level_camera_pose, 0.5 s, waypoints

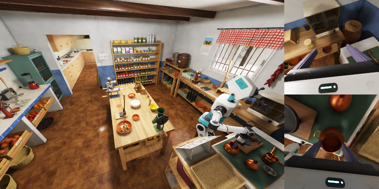R 1045 1048 568, 0 100 0, -81 0 -59, 84. L 1528 744 1003, 70 71 8, 11 0 -99, 128. Base. Camera 1172, 1 55 83, 100 -1 0
R761762392500600500419500441084 L882686501570571508511500401128 B500500500

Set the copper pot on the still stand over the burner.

R761751392500600500419500441074
